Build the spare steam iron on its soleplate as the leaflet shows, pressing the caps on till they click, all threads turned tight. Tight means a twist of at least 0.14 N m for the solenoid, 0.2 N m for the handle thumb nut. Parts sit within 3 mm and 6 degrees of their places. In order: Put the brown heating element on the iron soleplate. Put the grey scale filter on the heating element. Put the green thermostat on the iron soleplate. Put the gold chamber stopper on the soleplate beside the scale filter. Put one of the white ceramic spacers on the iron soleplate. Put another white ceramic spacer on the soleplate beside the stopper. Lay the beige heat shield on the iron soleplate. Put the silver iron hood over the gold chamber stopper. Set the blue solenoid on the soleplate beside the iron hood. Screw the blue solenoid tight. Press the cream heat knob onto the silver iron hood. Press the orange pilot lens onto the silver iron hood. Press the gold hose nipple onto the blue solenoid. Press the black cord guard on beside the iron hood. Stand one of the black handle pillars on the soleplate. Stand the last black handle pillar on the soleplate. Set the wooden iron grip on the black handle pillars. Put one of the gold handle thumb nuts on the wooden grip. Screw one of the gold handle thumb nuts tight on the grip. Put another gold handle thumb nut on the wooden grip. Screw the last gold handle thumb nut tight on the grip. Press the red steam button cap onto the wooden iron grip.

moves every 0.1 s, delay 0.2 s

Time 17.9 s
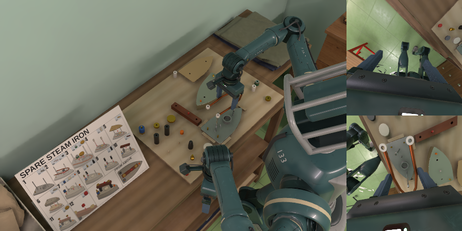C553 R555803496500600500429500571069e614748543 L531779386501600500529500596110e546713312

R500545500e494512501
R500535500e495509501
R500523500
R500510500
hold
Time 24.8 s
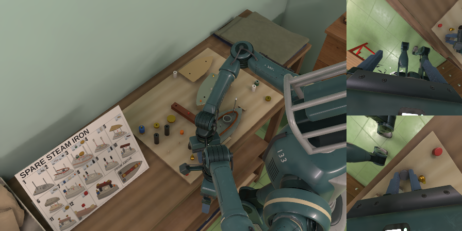C553 R533837451504599484404500473025e567760521 L531779386501600500529500596110e546713312

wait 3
R500492500
R501482501500499500500
R507472506500495500500
R514467512500490500500
R524473521500483500500e525484519
R534482529500476500500e534489524
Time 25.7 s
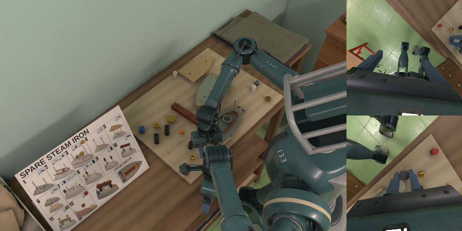C553 R536826454505599484406499466025e571754525 L531779386501600500529500596110e546713312

R538489534500472499500e539496525
R538493537500469499500e541500522
R533496541500466499500e543502520
R525498546501463499500
R515500551501462500500
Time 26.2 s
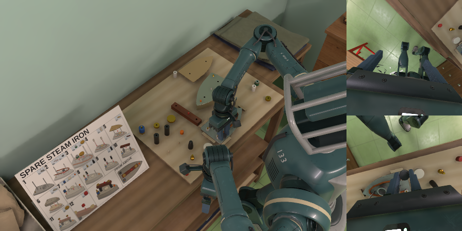C553 R555819473512599489438499422025e593752538 L531779386501600500529500596110e546713312

R508502552501462500500
R504508544501467499500
R501514534501475499500
R500518520501486500500
R500518508500495500500
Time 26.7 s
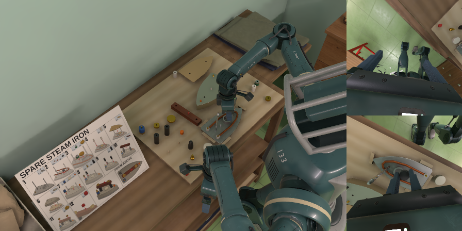C553 R560822498517599499497500400025e609756543 L531779386501600500529500596110e546713312

R499510502500499500500
hold
R500500500
hold
hold
hold
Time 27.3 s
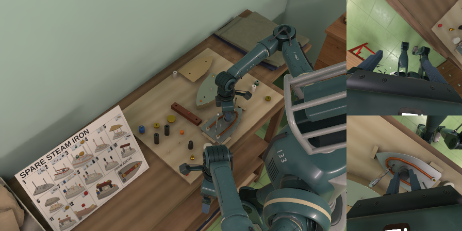C553 R560827500517599500501500400025e610757543 L531779386501600500529500596110e546713312

hold
R500502500
R500503500
R500505500501500500500
R501506500
R501506500
R500505500
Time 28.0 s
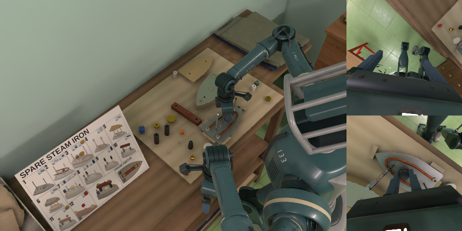C553 R560829500517599501501501400025e609758543 L531779386501600500529500596110e546713312

hold
hold
hold
R500500500500500500510
hold
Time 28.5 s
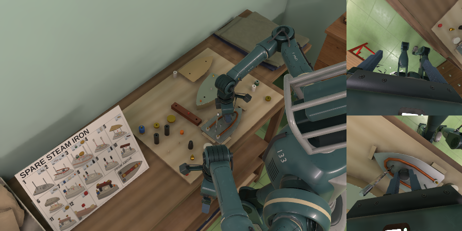C553 R560830500517599501501501400025e609758543 L531779386501600500529500596110e546713312

hold
hold
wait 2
R500492500e503494501
R500482500e503492500
R500469500e505490500
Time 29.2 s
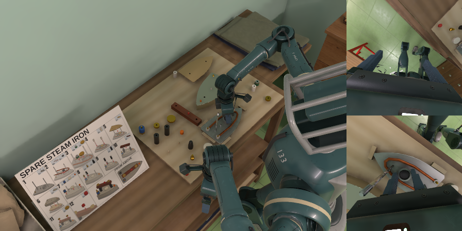C553 R560830500517599501501501400035e609757543 L531779386501600500529500596110e546713312

R500459500e506488500
R500453500e506486500
R501453501500501500500
R506463507500506500500
R512476515500512499500
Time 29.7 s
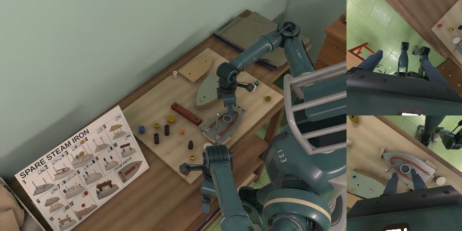C553 R560809500516599501501501400035e612751543 L531779386501600500529500596110e546713312

R519489526500521499500
R525499535500529500500
R529505540499533499500
R529508540499534499500
R528512540500534499500
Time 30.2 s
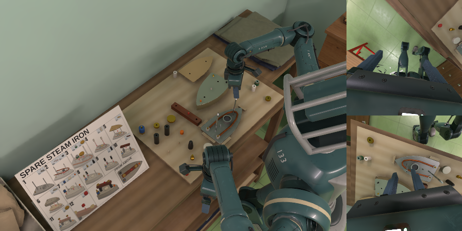C553 R570801513515599494464500407035e633757543 L531779386501600500529500596110e546713312

R527516540500533499500
R527520539500532500500e536518485
R526523537500531500500e531517485
R525525536500530499500e526513486
R524527535500528499500
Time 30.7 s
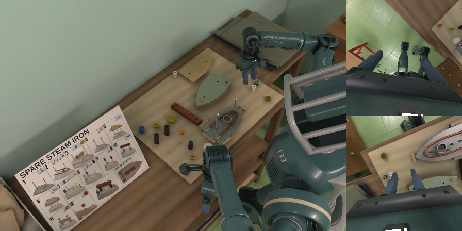C553 R585809535509598484415499447035e656767536 L531779386501600500529500596110e546713312

R522527533500527500500
R519524530500524500500
R513521520500515500500
R506517509500507500500
R502509503
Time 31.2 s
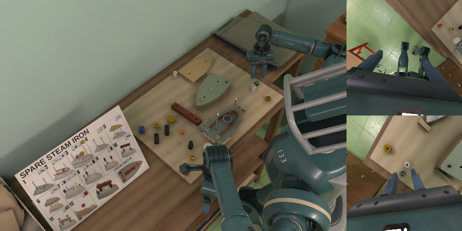C553 R597824553501598480400500495035e664770531 L531779386501600500529500596110e546713312

hold
R500500500501500500500
hold
hold
hold
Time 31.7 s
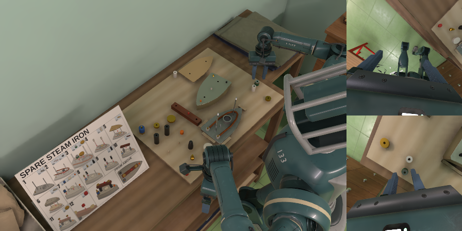C553 R598827555500598480400500499035e664770531 L531779386501600500529500596110e546713312

hold
R500507500e499504500
R500514500499500500500
R500517500
R500516500
R500510500
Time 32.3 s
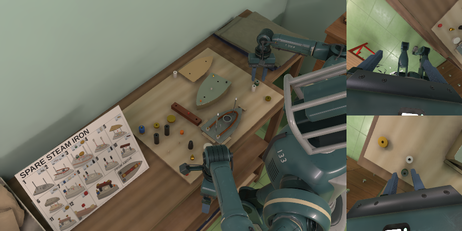C553 R598832555500598480400500499035e664770531 L531779386501600500529500596110e546713312

hold
hold
R500500500500500500478
hold
hold
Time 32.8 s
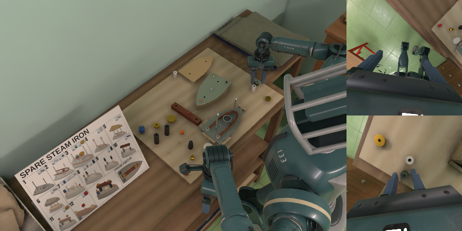C553 R598835555500598480400500499030e664770531 L531779386501600500529500596110e546713312

hold
hold
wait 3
R500491500
R497482499500501500500
R488476497500505500500
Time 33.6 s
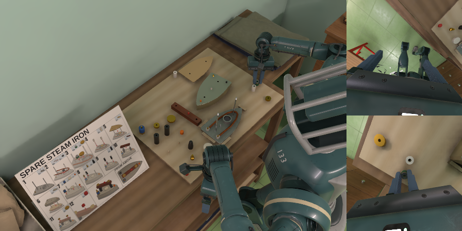C553 R598833555500598480400500499017e664770531 L531779386501600500529500596110e546713312

R476473494500509500500
R463477490500514500500e481495512
R454483487500519500500e474493515
R451487482500520500500e471490515
R453488477500521500500
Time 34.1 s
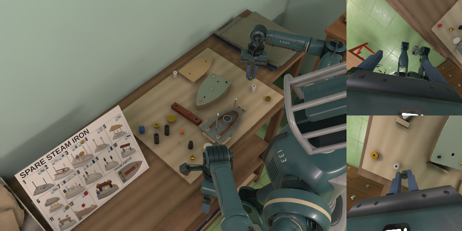C553 R582821550496598480402500520017e655767536 L531779386501600500529500596110e546713312

R457489471500522501500
R462491465500522501500
R470494458500521501500
R477496454499520500500
R484497450499518500500
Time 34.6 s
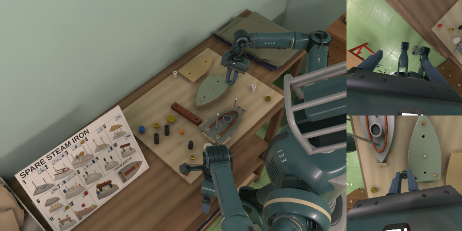C553 R560816532488598484418499557017e642761541 L531779386501600500529500596110e546713312

R489499449500517500500
R491499449500517501500
R492501450499516501500
R494506458499513500500e473490502
R495512469499510500500e475489501
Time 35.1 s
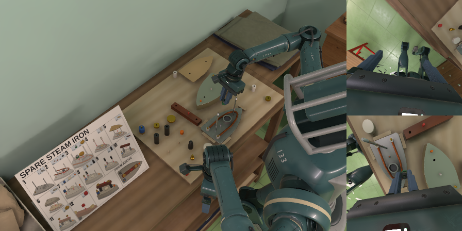C553 R554815504483598489440499580017e630758543 L531779386501600500529500596110e546713312

R497516483499506500500e483495500
R499517494e491502500
R500511499500501500500e497502500
R500503500e499502500
hold
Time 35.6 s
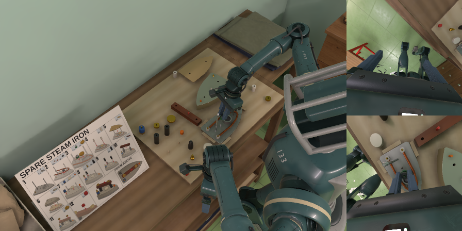C553 R552822495482598490449499586017e622755544 L531779386501600500529500596110e546713312

hold
hold
hold
hold
R498503496
R496507492
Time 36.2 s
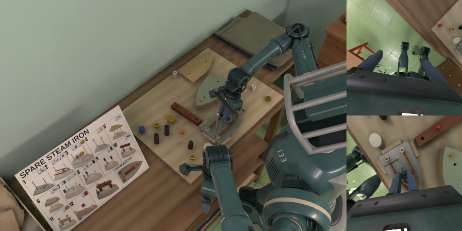C553 R552822495482598490449499586017e622756544 L531779386501600500529500596110e546713312

R497509492500500499500
R498509495
R499509498
R500508500
R500508500
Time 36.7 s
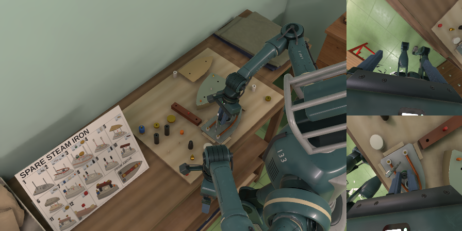C553 R551827492483598490449500586017e617756544 L531779386501600500529500596110e546713312

R500509500
R500509500
R500508500
hold
R500501500
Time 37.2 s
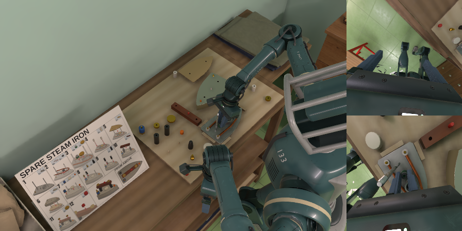C553 R551832492483598490449500586017e616757544 L531779386501600500529500596110e546713312

hold
hold
R500500500500500500510
R500500500500500500508
hold
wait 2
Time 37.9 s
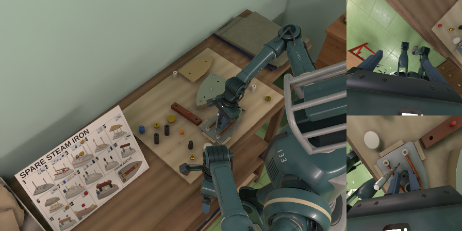C553 R551832492483598490449500586025e616757544 L531779386501600500529500596110e546713312

hold
R500492500
R500482500
R500469500
R500457500e507488499
R500451500e507485499
R497451500500502500500
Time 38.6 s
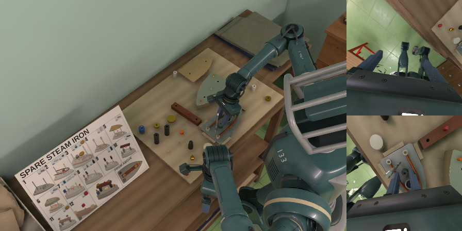C553 R551821492483598490449500586025e619754544 L531779386501600500529500596110e546713312

R488458503501509498500
R479469505501515497500
R474484505500518497500
R475496505500518497531
R478502505501516498500
